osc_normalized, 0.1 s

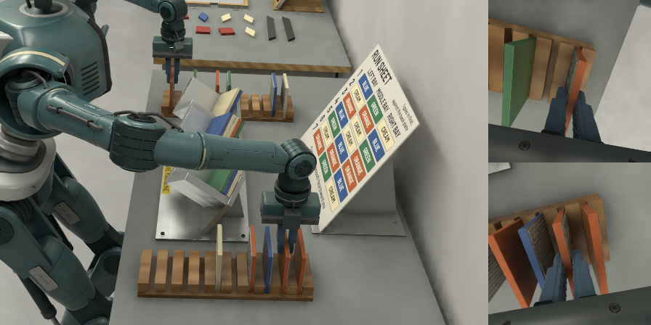R 556 -367 97, 1 0 -100, 100 1 1, 9. L 289 375 97, 0 0 -100, -100 -1 0, 9. Base. Camera 376 -1442 982, 6 84 -54, 100 -3 7

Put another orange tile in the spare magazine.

[0.003, -0.001, 0.052, 0.000, 0.000, 0.000, 0.99, 0.000, 0.000, 0.052, 0.000, 0.000, 0.000, 1.00, 0.000, 0.000, 0.000]
